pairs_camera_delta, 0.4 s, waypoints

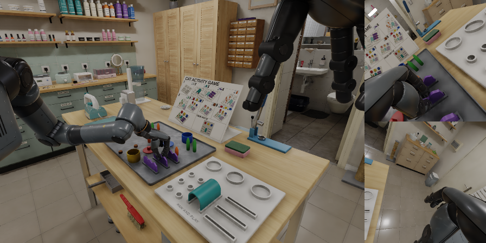R 134 -26 208, 1 93 37, 99 -6 11, 96, tips 17 -13 122, 29 106 123, 6 107 125, -18 107 121. L -84 139 772, 2 93 37, -75 25 -61, 0, tips 16 -38 123, 24 -54 125, 6 -54 124, -13 -40 64. Camera 1319, -1 -93 -38

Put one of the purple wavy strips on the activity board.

R: position x=+0 y=+0 z=-1 rotation rx=+0.1 ry=+0.1 rz=+0.0 | L: position x=+14 y=-31 z=-41 thumb thumb_x=+6 thumb_y=-38 thumb_z=-23 index index_x=-2 index_y=+23 index_z=-11 middle middle_x=+0 middle_y=+19 middle_z=-12 ring ring_x=+0 ring_y=+0 ring_z=-4
